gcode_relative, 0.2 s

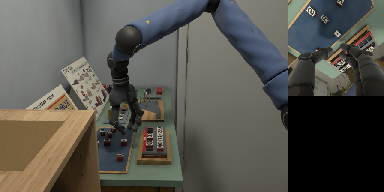R 611 -549 102, -12 -4 -99, -92 -37 12, 20, tips 0 -22 177, 15 21 178, -15 21 178. Base. Camera 875 383 523, -32 -90 -29, -94 34 -1

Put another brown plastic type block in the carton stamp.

G91 G1 X27.2 Y-28.2 Z-2.1 A0.5 B-0.8 C12.4 S21.0
